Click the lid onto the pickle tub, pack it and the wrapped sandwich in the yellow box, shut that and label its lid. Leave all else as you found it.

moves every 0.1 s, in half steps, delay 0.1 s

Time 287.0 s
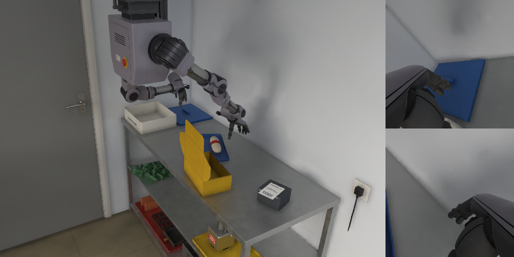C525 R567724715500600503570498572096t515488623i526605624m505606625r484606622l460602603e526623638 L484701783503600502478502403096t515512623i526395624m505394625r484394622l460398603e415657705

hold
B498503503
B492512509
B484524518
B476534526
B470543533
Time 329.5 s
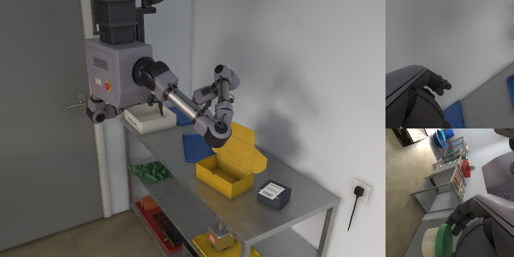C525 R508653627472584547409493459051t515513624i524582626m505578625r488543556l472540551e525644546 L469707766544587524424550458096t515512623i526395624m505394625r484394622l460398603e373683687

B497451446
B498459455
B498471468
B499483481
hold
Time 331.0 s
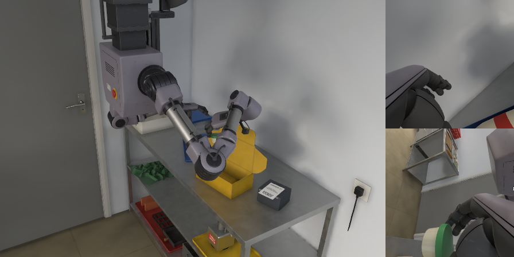C525 R531670595500584554401493512051t515513624i524582626m505578625r488543556l472540551e511659510 L511707731548587515417550474096t515512623i526395624m505394625r484394622l460398603e402683673

R547600556501560498500
R547600556499560497500
R546600558499560497500
R548602559500562500500
R546600558498558499500t500512499m500497500
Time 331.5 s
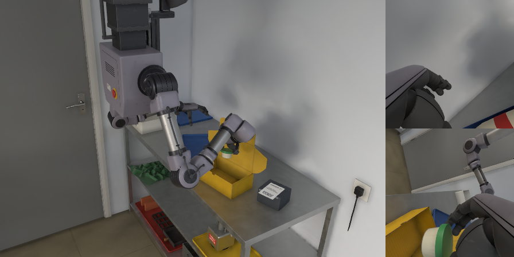C525 R544695609526584548418493557051t515513624i524582626m505578625r488543556l472540551e492678530 L512707731548587515417550474096t515512623i526395624m505394625r484394622l460398603e402683673

R543588552499552497500
R535572544499544497500
R518542523499526497500
R506512507
hold
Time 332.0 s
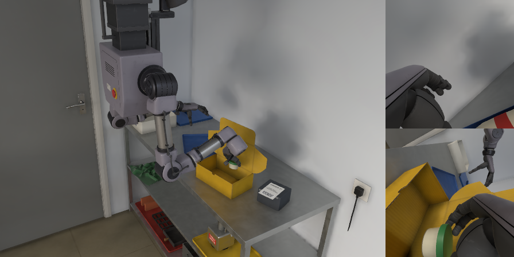C525 R554716621543584533448493585051t514514624i524582626m505578626r488543556l472540551e476686554 L511707731548587515417550474096t515512623i526395624m505394625r484394622l460398603e402683673

hold
Rt502511499m500496499
hold
hold
hold
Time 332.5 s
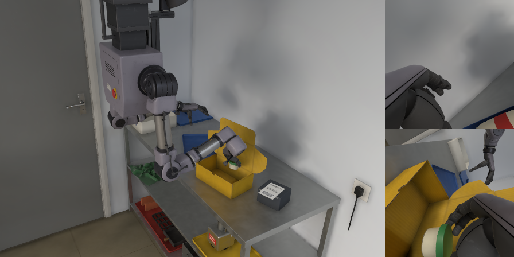C525 R554716621544584533448493585051t515513624i524582626m505578625r488543556l472540551e476686554 L512707731548587515417550474096t515512623i526395624m505394625r484394622l460398603e402683673

R511536509
R521574516
R524586520
R520578518
R514574513
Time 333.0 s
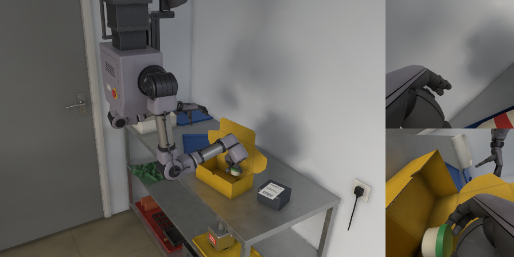C525 R559731624543584533448493585051t515513624i524582626m505578625r488543556l472540551e480685559 L512707731548587515417550474096t515512623i526395624m505394625r484394622l460398603e402683673

R510566507
R505550502
R502530501
R500514500
hold
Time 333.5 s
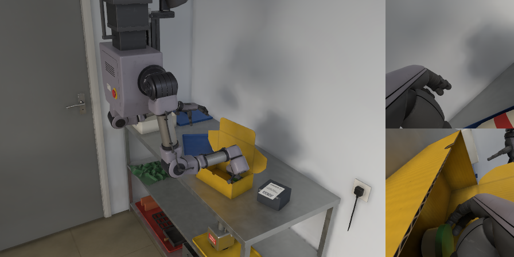C525 R561743626544583533448493585051t515513624i524582626m505578625r488543556l472540551e482685561 L512707731548587515417550474096t515512623i526395624m505394625r484394622l460398603e402683673

hold
Rt503512499i499492499
Rt502509499i499494499m500497500 Lt500499501i500501501m500502500r500502500l500501501
R498506499t501503500i500498500m500499500 Lt500495501i500505501m500505500r500505500l501504502
Rt499500500i500501500m500501500 L500498500t500492501i499508501m500508500r501508500l501506503
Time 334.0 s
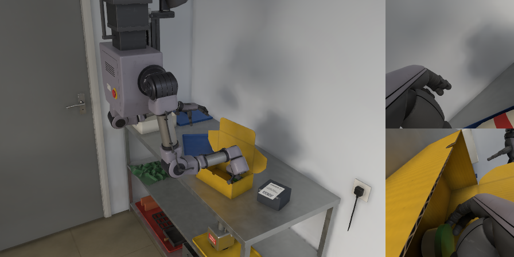C525 R561743626544583534448493585052t515513624i524582626m505578624r488543556l472540551e482685560 L512707731548587515417550474096t515511623i526396625m505395625r484395622l460399604e402683673

Rt500499500 Lt500490501i499509500m500510500r501510500l501507503
Ri500501500m500501501 L500498500t500494500i500505498m500511500r501510500l501506503
Rt500499500i500501500m500502501 Lt500495500i500503498m500505500r500505500l501506502
R499498497t500497500i500503500m500504501 L504506495498502504500t500496500i500499499m500504500r500504500
R495474496t500494500i501507500m500509501r500499503l500499502 L530536476496510524500i500502500r500502500
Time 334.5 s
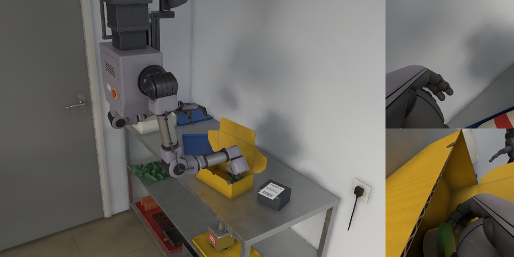C525 R561744626544583533448493585056t514511624i524584626m505580624r488543556l472540551e482685561 L512707731548587515417550474077t515500624i525408625m505408625r485408622l463409608e402683673

R494444495i501507500m500511501r500499505l500499504 L558566454493518545500t500494500i500504500
R490418487t501496500i500503500m500506500r500499505l500499504 L576576442490524552500t500499500i500501500
R480404480i500498500m500501500r500499505l500499505 L572576442489524554500i500500501
R476416480r500499504 L549552458494518539500i500499500
R479432484r500498504l500499503 L529528474496510523500
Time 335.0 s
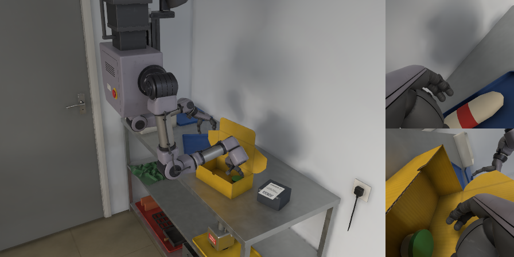C525 R557725622544584533449494586069t515505624i524589626m505589625r488542562l473539557e476686556 L526725718510599501401510489072t515496624i524409626m505410625r485409622l463410608e436683666

R486464492l500499502 L509512491498504510500
R495488498r500499502
hold
hold
hold
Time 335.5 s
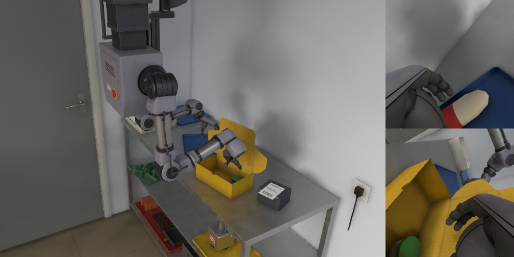C525 R555718621544584533448493585068t515505624i524588626m505589625r489540566l473538559e476686554 L528728716503600500400503492072t515497624i524410625m505410625r485409622l463410608e439682666

hold
L499500502
hold
L499500502
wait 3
L527524523
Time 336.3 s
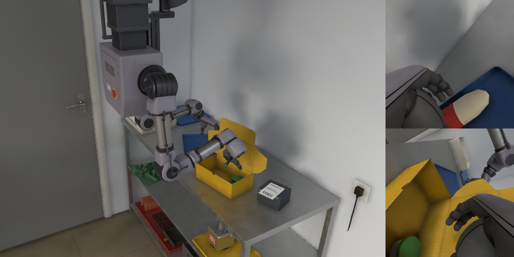C525 R555718621544584533448493585068t515505624i524588626m505589625r489540566l473538559e476686554 L528728716503600500400503492072t515497624i524410625m505410625r485409622l463410608e439682667

L551550543
L549556542
L535560529
L516558514
L506550505503498499500
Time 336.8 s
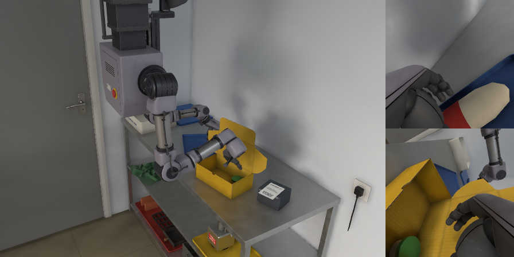C525 R555718621544584533448493585068t515505624i524588626m505589625r489540566l473538559e476686554 L538742725503600499400503492072t515497624i524410625m505410625r485409622l463410608e451676676

L500536500
L501520498
hold
hold
hold
hold
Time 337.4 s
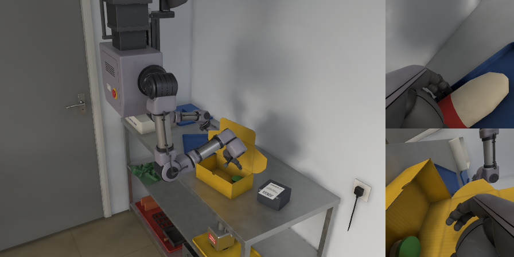C525 R555718621544584533448493585068t515505624i524588626m505589625r489540566l473538559e476686554 L538747725504600501400504491072t515497624i524410625m505410625r485409622l463410608e453675676

hold
Lt500499500i500502500m500502500r500502500l501505501
Lt500495500i500505500m500505500r500505500l502509501
Lt500492500i499508500m500508500r501508500l502511501
Lt500489500i499510500m500510500r501510500l501506500
Lt500489500i499511500m500511500r501511500l501505500
Lt500499500i500501500m500501500r500505500l500502500
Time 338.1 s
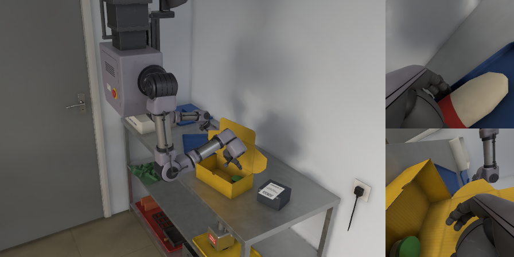C525 R555718621544584533448493585068t515505624i524588626m505589625r489540566l473538559e476686554 L538748725504600501400504491056t515489625i524418625m505418625r486418622l465421609e453675676

Lt500495500i500502500m500500499r500501500l501503500
Lt500489499i500503500r500501500
L500498500i500505500m500502500l500501500
L500484500t500489498i499507499m500505500l500501500
L498468499r500503499l501502500
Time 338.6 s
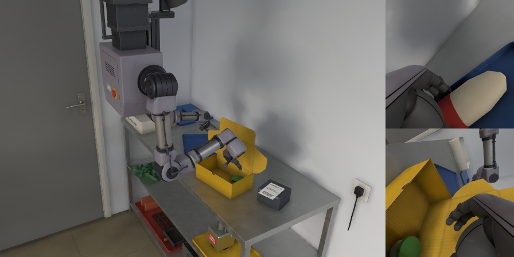C525 R555718621544584533448493585068t515505624i524588626m505589625r489540566l473538559e476686554 L538746724503600501400504491048t515485624i523421626m505421625r486420622l466425609e452675676

L485454495500496500500
L464444486498492499500t500489499
L431448473498484499500l500501500
L402454465500478500500
L391460460499476502500
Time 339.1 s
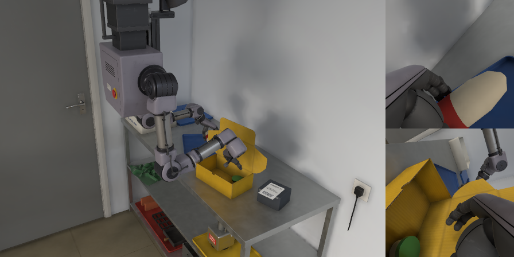C525 R555718621544584533448493585068t515505624i524588626m505589625r489540566l473538559e476686554 L524733719504600501402504480048t515485624i523422625m505422625r486421621l466426609e435683666

L387458458499474502500
L389458459500474500500
L391460460500476500500
L389458459499476502500
L393460461499476502500
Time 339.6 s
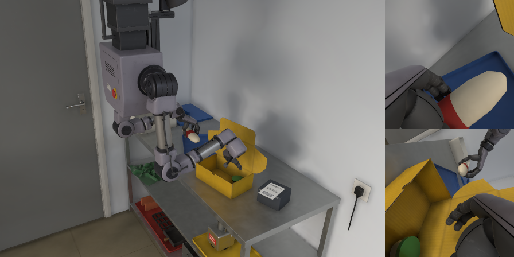C525 R555718621544584533448493585068t515505624i524588626m505589625r489540566l473538559e476686554 L493722708504600502410504457048t515485624i523422625m505422625r486421621l466426609e408685647

L419470470497480501500
L447482481499488502500
L476490494
L493498497500498500500
L500500500
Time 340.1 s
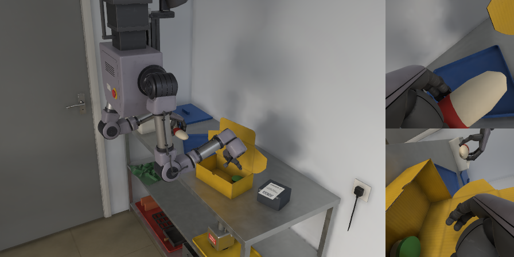C525 R555718621544584533448493585068t515505624i524588626m505589625r489540566l473538559e476686554 L480717703503600502415504448048t515485624i523422625m505422625r486421621l466426609e397682639

hold
hold
B499495500
Lt501488499r500502500 B498486500
B497475500
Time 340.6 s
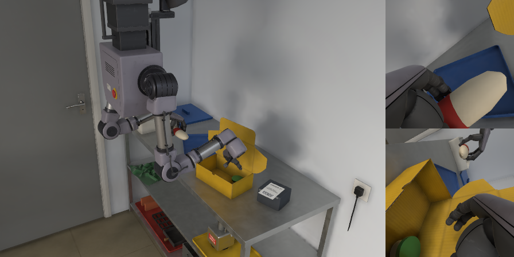C525 R555718620544584533448493585068t515505624i524588626m505589625r489540566l473538559e476686554 L481717702503600502415504448048t515485624i523422625m505422625r486421621l466426609e397682638

B496465500
B494456500
B493449500
B493443500
B492438500
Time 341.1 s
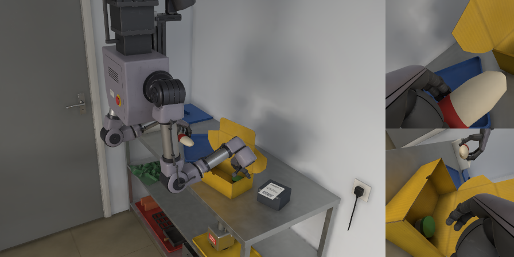C525 R565718595544584533448493585068t515505624i524588626m505589625r489540566l473538559e486686529 L491717678503600502415504448048t516485624i523422625m505422625r486421622l466426609e408682613

B492436500
B492433500
B492434500
B492435500
B492441500
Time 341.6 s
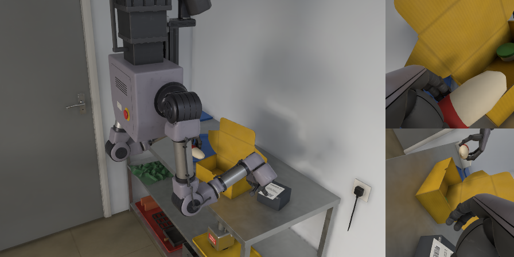C525 R579718561544584533448494585068t515505624i524588626m505589625r489540566l473538559e499686495 L505717643503600502415504448048t516485624i523422625m505422625r486421622l466426609e421682580

B493445500
B494453500
B495460500
B496468500
B497478500
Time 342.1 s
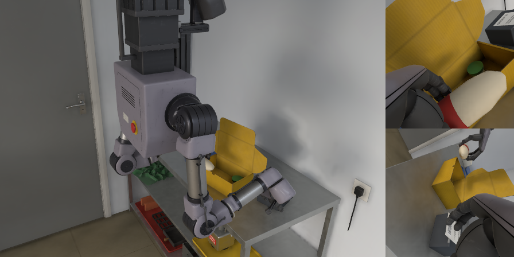C525 R587718540544584533448493585068t515505624i524588626m505589625r489540566l473538559e508686475 L513717622503600502415504448048t516485624i523422625m505422625r486421622l466426609e429682559

B498489500
hold
hold
hold
hold
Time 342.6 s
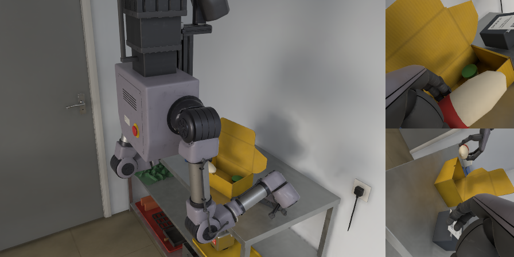C525 R589718536544584533448493585068t515505624i524588626m505589625r489540566l473538559e510686469 L515717618503600502415504448048t516485624i523422625m505422625r486421622l466426609e431682554

hold
L547498521
L597498543
L619496558
L604498556
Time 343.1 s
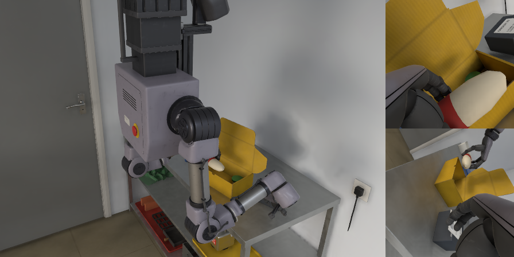C525 R589718536544584533448493585068t515505624i524588626m505589625r489540566l473538559e510686469 L528717624503600502415504448048t516485624i523422625m505422625r486421622l466427609e442685559

L562498537
L523498512
L500500500
Lm500504499
L499504502
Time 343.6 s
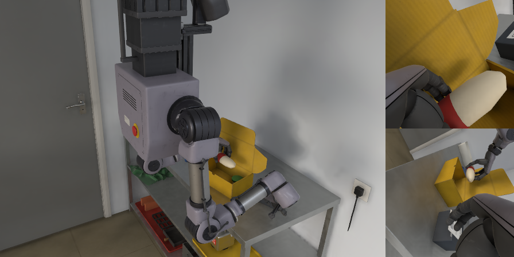C525 R589718536544584533448493585068t515505624i524588626m505589625r489540566l473538559e510686469 L539717630503600502415504448048t516485624i523422625m505422625r486421622l466427609e456686568

L500538500
L498574499
L498588499
L499586502
L499578502
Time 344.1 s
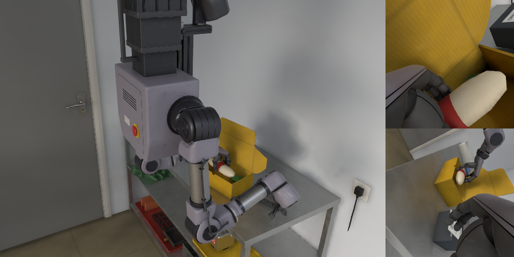C525 R589718536544584533448493585068t515505624i524588626m505589625r489540566l473538559e510686469 L539733630503600502415503448048t516485624i523422625m505422625r486421622l466427609e454686567

L500568500
L500552500
L500534500
L499518502
hold
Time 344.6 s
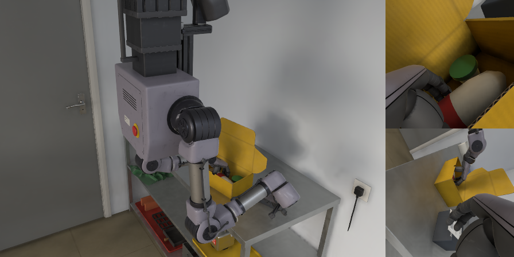C525 R589718536544584533448493585068t515505624i524588626m505589625r489540566l473538559e510686469 L539748630503600502415504448048t516485624i523422625m505422625r486421622l466427609e454686569

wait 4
L501498498
hold
hold
hold
Ri500501500
Rt500496500i500505500m500503500r500499505l500500501
Rt500490500i501511500m500508500r500502526l501497514
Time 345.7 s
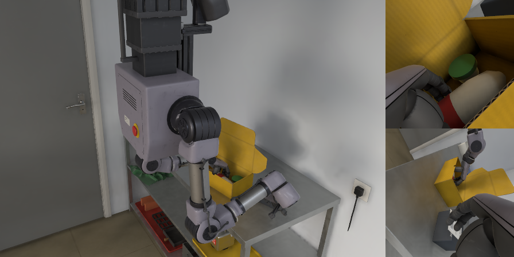C525 R589718536544584533448493585069t515505624i524589626m505589625r489540566l473538559e510686469 L539748630503600502415504448048t516485624i523422625m505422625r486421622l466427609e454686568

Rt500486499i501511500m500514500r498529551l499510539
Rt500487499i501511499m500514500r496557548l492543546
Rr495557527l487564527
Rr497539504l490549505
Rr498517498l495523495
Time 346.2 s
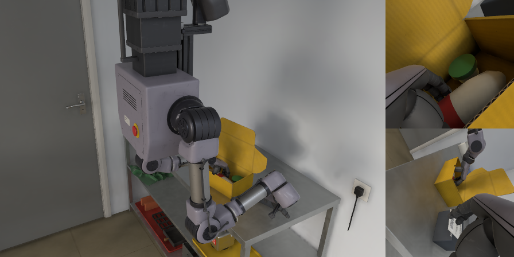C525 R589718536544584533448493585096t515489623i526604625m505605625r486589624l466576610e510686469 L539748630503600502415504448048t516485624i523422625m505422625r486421622l466427609e454686569

Ri500502499l498508496
Rl499505497
Rr500501500
Rt500508502i500499500m500498500r500498500l500500501 L502500501t500493499i500504500m500503499r500501500
R500498500t500511502i500497500m500494500r501494500l501496502 Lt500498500i500501500m500501500
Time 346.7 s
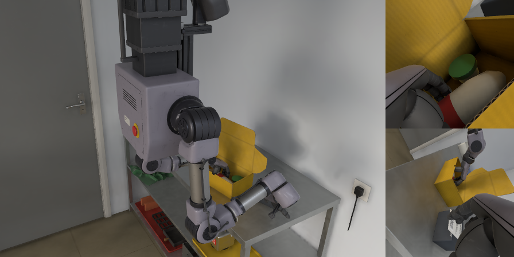C525 R589718536544584533448493585096t515488623i525601626m505606625r484606622l460602603e510686469 L539748630503600502415504448048t516485624i523422625m505422625r486421622l466427609e454686569

Rt500513501i499495499m500491500r501491500l501493504 L500498500t500501500i500499500m500499500r500499500l500499500
Rt500512500i500495499m500490500r501490500l502493504
Rt500510500m500490500r501490500l501494503 L500498500i500499500m500499500r500498500l500498500
Rt500509500i500495499m500489500r501490500l502492502 Lt500501500i500499500m500499500
Rt500510500i499493500m500489500r501489500l502491501 Lt500503500i500496500m500496500r500496500l499496500
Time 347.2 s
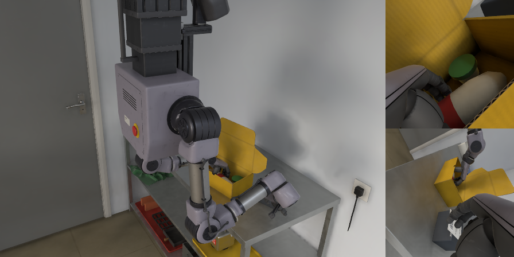C525 R589718536544584533448493585072t515505625i525592626m505594625r485593622l462592608e510686469 L539748630503600502415504448051t516487624i523421625m505421625r486420622l466426609e454686569

Rt500511500i499490500m500489500r501489500l502491501 Lt500507500i501493500m500492500r499494500l498492500
R503486508505504502500t500510500i499489500m500489500r501489500l502491500 L500492500m500494500l498492500
R510446531522514510500t500509500i499490500m500489500r501489500l502490500 L498466499t500503500i500497500
R516410553538524517500t500509500i499490500m500489500r501489500l502490500 L498438499
R517398560545524522500t500509500i499490500m500489500r501489500l502490500 L502412501l500498500
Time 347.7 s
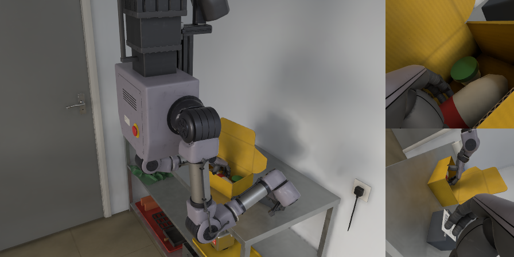C525 R590710540542582539456481588038t515522625i523577626m505574625r487574622l466575609e511685470 L539743630503600502415504448065t516493624i524414626m505414625r486413622l464416609e453686568

R517396560547522523500t500509500i499490500m500489500r501490500l502490500 L501396498501502498500
R518396558550518525500t500504500m500495500r500494500l501495500 L500394489505504489500l500498500
R518396558553514528500t500504500i499493500m500496500r500496500l501495500 L497404477510508478500
R519398557554510531500t500503499i500496499 L496426461516514459500
R518398558556508536500t500501500m500499500l500499500 L495438452523520444500
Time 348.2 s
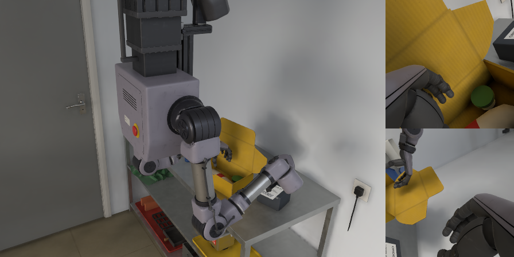C525 R594681558532567567481435574017t515531625i522564626m505562626r488562622l468564609e517685473 L540716627516598508414518452065t516493624i524414626m505414625r486413622l464414609e447685560

R516402558557506539500t500501500i500499500m500499500l500499500 L492446448526522442500
R517412551552504536500i500499500 L495448452524520441500
R511444534533502524500 L496456459521518448500
R503474517517500512500 L496468470516512459500
L498486484508506477500
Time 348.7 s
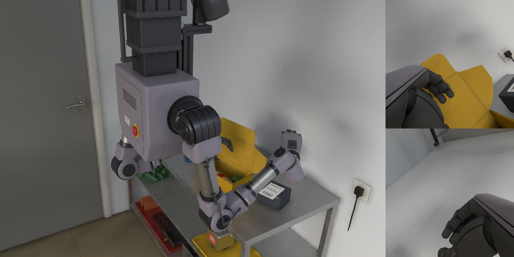C525 R597659571518542589507409541013t515533625i522561625m505561626r488562622l469562609e521684481 L540701615563575521429566477065t516493624i524414626m505414625r486413622l464414609e429680550

R502498501l500501500 L500498496
hold
hold
L500500500
hold
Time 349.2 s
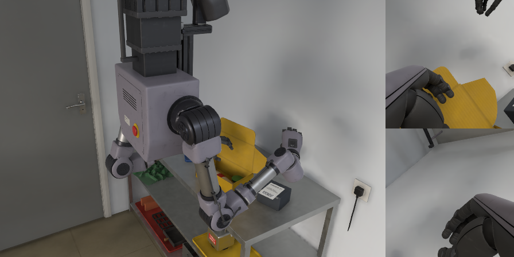C525 R598658571518541589508409540013t515533625i522561625m505561626r488562622l469563609e521684482 L540700614568570521433571479065t516493624i524414626m505414625r486413622l464414609e427680551

B501506507
B501518522
B502532540
B502543553
B502548559
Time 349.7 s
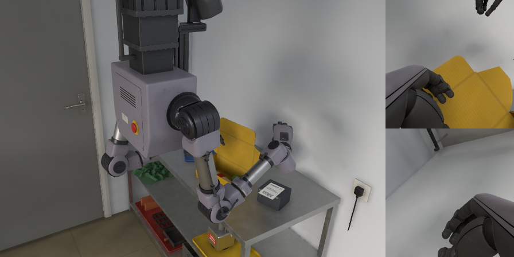C525 R586658596509541591504409541013t515533625i522561625m505561626r488562622l469563609e519684498 L524700632565570528435571472065t516493624i524414626m505414625r486413622l464414609e418680557

B502547558
B502539548
B501525532
B500510513
hold
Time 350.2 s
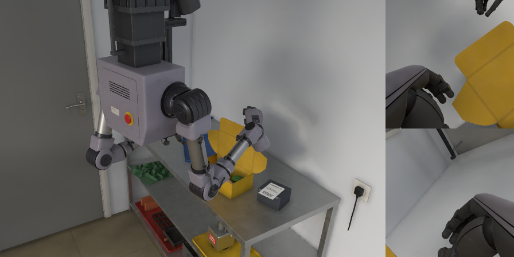C525 R563658629495541591497409541013t515533625i522561625m505561626r488562622l469563609e513684522 L497700655560570538440571463065t516493624i524414626m505414625r486413622l464414609e404680565

hold
hold
hold
hold
R528516521
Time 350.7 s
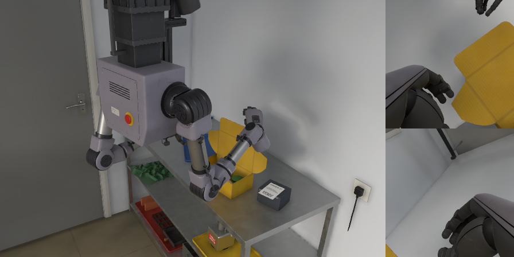C525 R564658627495541591497409541013t515533625i522561625m505561626r488562622l469563609e513684521 L498700654560570537440571463065t516493624i524414626m505414625r486413622l464414609e405680564

R553532539
R543536530
R519538511
R493532492502502501500
R480522482504502500500
